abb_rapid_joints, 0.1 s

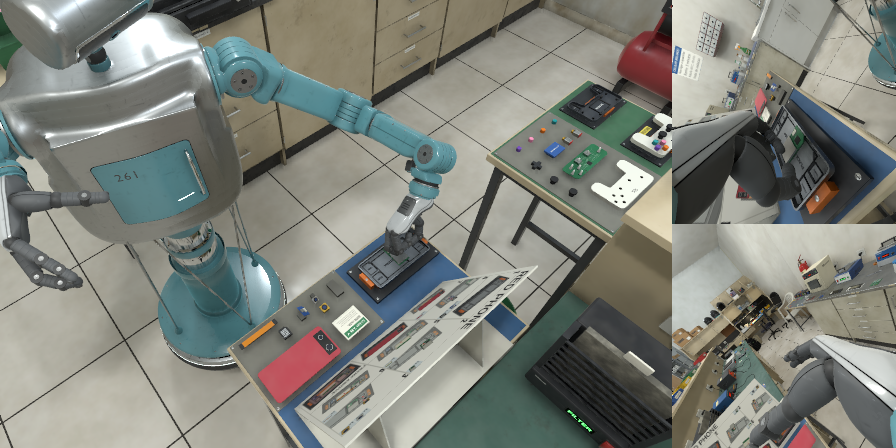R joints 84 35 -40 141 45 -98 148, 448 -67 428, 47 85 -23, 84 -51 -19, 96, tips 15 -12 123, 21 106 124, 4 106 125. L joints 7 51 19 90 87 -83 -91, 438 468 33, 35 7 -93, -26 96 -2, 9, tips 17 -30 107, 18 -64 108, 6 -44 74. Torso joints 310. Base. Camera 907 107 930, -54 22 -81, 40 91 -2
T_ROB_R: MoveAbsJ [84.3,34.9,-39.8,141.1,45.2,-97.8,147.7], vmax, fine, tool0;
T_ROB_R: g_MoveTo 96.0;
T_ROB_R: Set_thumb [15.0,-12.0,123.1];
T_ROB_R: Set_index [21.2,105.6,124.3];
T_ROB_R: Set_middle [4.0,106.3,125.3];
T_ROB_L: MoveAbsJ [7.3,51.2,18.7,90.3,86.8,-83.0,-90.5], vmax, fine, tool0;
T_ROB_L: g_MoveTo 9.0;
T_ROB_L: Set_thumb [17.4,-29.9,107.2];
T_ROB_L: Set_index [17.8,-64.2,107.6];
T_ROB_L: Set_middle [6.3,-43.6,74.4];
Set_torso [310.4];
Set_base [0.0,0.0,0.0];

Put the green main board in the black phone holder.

T_ROB_L: MoveAbsJ [13.3,52.9,12.6,87.0,88.1,-87.1,-87.2], vmax, fine, tool0;
T_ROB_L: g_MoveTo 21.7;
T_ROB_L: Set_thumb [16.4,-20.9,107.2];
T_ROB_L: Set_index [16.3,-72.4,108.0];
T_ROB_L: Set_middle [6.2,-43.6,74.6];
Set_base [0.0,-0.1,0.0];
